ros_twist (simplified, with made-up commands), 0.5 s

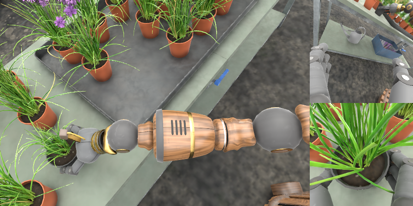R 890 -318 782, 83 -8 -55, -9 -100 0, 81, tips 0 -53 146, 23 46 147, 0 46 147, -23 44 147. L 645 346 752, 42 -84 -34, -72 -53 44, 126, tips 0 76 145, 23 -74 147, 0 -74 147, -23 -74 147. Camera 589 -128 1379, 5 -47 -88, -99 8 -10

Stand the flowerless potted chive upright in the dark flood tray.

right_twist: {linear: {x: -0.009, y: -0.008, z: 0.119}, angular: {x: 0.00, y: 0.00, z: 0.00}}
right_gripper: {position: 0.066}
right_thumb: {thumb_x: 0.000, thumb_y: 0.000, thumb_z: 0.000}
right_index: {index_x: 0.000, index_y: 0.000, index_z: 0.000}
right_middle: {middle_x: 0.000, middle_y: -0.002, middle_z: 0.000}
right_ring: {ring_x: 0.000, ring_y: 0.000, ring_z: 0.000}
left_twist: {linear: {x: 0.000, y: 0.000, z: 0.000}, angular: {x: 0.00, y: 0.00, z: 0.00}}
left_gripper: {position: 0.126}
left_thumb: {thumb_x: 0.000, thumb_y: 0.000, thumb_z: 0.000}
left_index: {index_x: 0.000, index_y: 0.000, index_z: 0.000}
left_middle: {middle_x: 0.000, middle_y: 0.000, middle_z: 0.000}
left_ring: {ring_x: 0.000, ring_y: 0.000, ring_z: 0.000}
